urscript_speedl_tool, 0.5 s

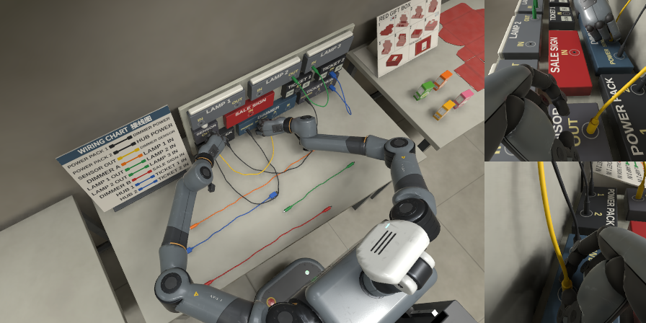R 87 1239 765, -37 61 70, -91 -6 -42, 0, tips 14 35 106, 25 55 109, 6 45 63, -14 42 56. L -122 1089 604, -38 61 70, -76 22 -61, 9, tips 17 -29 108, 26 -64 109, 6 -44 75, -13 -40 67. Base. Camera 1279, 0 90 43, 100 0 0

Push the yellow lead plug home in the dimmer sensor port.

speedl(in_tool([-0.003, -0.001, 0.001, -0.26, 0.06, 0.35]), a=5) # right
rq_move(254) # right
set_thumb([0.000, 0.000, 0.000]) # right
set_index([0.000, 0.000, 0.000]) # right
set_middle([0.000, 0.000, 0.000]) # right
set_ring([0.000, 0.000, 0.000]) # right
speedl(in_tool([0.000, 0.000, 0.000, 0.00, 0.00, 0.00]), a=5) # left
rq_move(230) # left
set_thumb([0.000, 0.000, 0.000]) # left
set_index([0.000, 0.000, 0.000]) # left
set_middle([0.000, 0.000, 0.000]) # left
set_ring([0.000, 0.000, 0.000]) # left
set_base([0.000, 0.000, 0.000])
